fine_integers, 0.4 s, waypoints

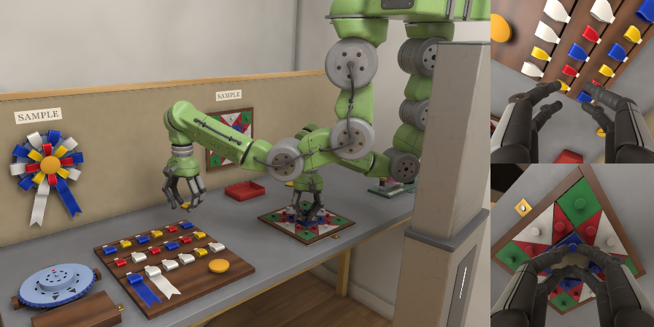R 285 57 900, 0 0 -100, 67 74 0, 8, tips 18 -10 147, 18 13 147, -18 4 146, -18 -6 146. L 469 398 986, 0 0 -100, 93 37 0, 33, tips 18 24 146, 18 -24 146, -18 -24 147, -18 24 146. Base. Camera -396 1017 1452, 67 -67 -31, -71 -71 0
28537,5702,89973,-11272,-29318,10,767,1834,-1043,14675,1842,1324,14682,-1842,430,14594,-1842,-646,14568,46889,39791,98580,-17563,-26030,-53,3272,1847,2439,14640,1842,-2433,14627,-1842,-2359,14676,-1842,2367,14649,0,0,0

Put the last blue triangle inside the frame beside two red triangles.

28395,5843,88973,-11365,-29279,5,0,1835,164,14076,1842,-531,13892,-1842,-1081,13777,-1842,775,13905,46882,39793,98592,-17562,-26036,-11,3275,1847,2429,14692,1842,-2423,14633,-1842,-2369,14671,-1842,2289,14646,5,-40,1
